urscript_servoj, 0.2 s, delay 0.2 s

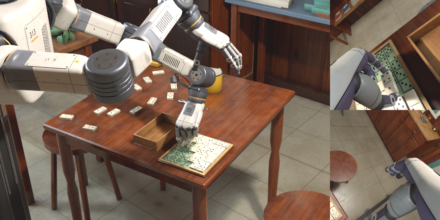R joints 90 14 -76 86 -126 91 -113, 625 17 375, 0 0 -100, 100 0 0, 96, tips 15 -12 123, 21 106 124, 4 106 125, -13 107 122, -28 104 102. L joints 52 32 -67 73 89 -77 -85, 524 153 42, 6 12 -99, 44 89 13, 30, tips 15 -16 124, 15 -76 125, 7 -45 63, -10 -43 56, -22 -42 51. Torso joints 736. Base. Camera 687 -1289 983, -14 86 -49, 99 13 -5
servoj([1.5703, 0.2394, -1.3216, 1.4971, -2.1993, 1.5860, -1.9694]) # right
rq_move(0) # right
set_thumb([0.015, -0.012, 0.123]) # right
set_index([0.021, 0.106, 0.124]) # right
set_middle([0.004, 0.106, 0.125]) # right
set_ring([-0.013, 0.107, 0.122]) # right
set_little([-0.028, 0.104, 0.102]) # right
servoj([0.9059, 0.5617, -1.1774, 1.2730, 1.5606, -1.3451, -1.4896]) # left
rq_move(176) # left
set_thumb([0.015, -0.016, 0.124]) # left
set_index([0.015, -0.076, 0.125]) # left
set_middle([0.007, -0.045, 0.063]) # left
set_ring([-0.010, -0.043, 0.056]) # left
set_little([-0.022, -0.042, 0.051]) # left
set_torso([0.736])
set_base([0.000, 0.000, 0.0000])

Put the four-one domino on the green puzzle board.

servoj([0.8903, 0.5436, -1.1802, 1.2335, 1.5522, -1.3283, -1.5180]) # left
rq_move(216) # left
set_thumb([0.016, -0.028, 0.122]) # left
set_index([0.016, -0.064, 0.123]) # left
set_middle([0.007, -0.045, 0.064]) # left
